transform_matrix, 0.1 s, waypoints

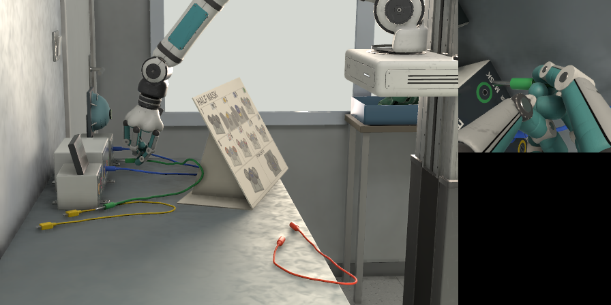R 715 -179 50, 25 -7 -97, -26 96 -14, 19, tips 0 31 91, 12 -6 148, 5 12 148, 7 -5 125, 18 3 107. Base. Camera 616 1827 515, -8 -97 -22, -100 8 1
matrix: -0.934 -0.257 0.248 0.715 -0.282 0.957 -0.070 -0.179 -0.220 -0.136 -0.966 0.050; gripper: 0.019; thumb: 0.000 0.031 0.091; index: 0.012 -0.006 0.148; middle: 0.005 0.012 0.148; ring: 0.007 -0.005 0.125; little: 0.018 0.003 0.107
base: 0.000 0.000 0.000

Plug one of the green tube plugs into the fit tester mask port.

matrix: -0.909 -0.316 0.271 0.719 -0.343 0.938 -0.055 -0.179 -0.237 -0.143 -0.961 0.050; thumb: 0.000 0.028 0.100; index: 0.009 0.000 0.146; middle: 0.006 0.005 0.146; ring: 0.009 -0.013 0.115; little: 0.021 0.007 0.098
base: 0.000 0.000 0.001
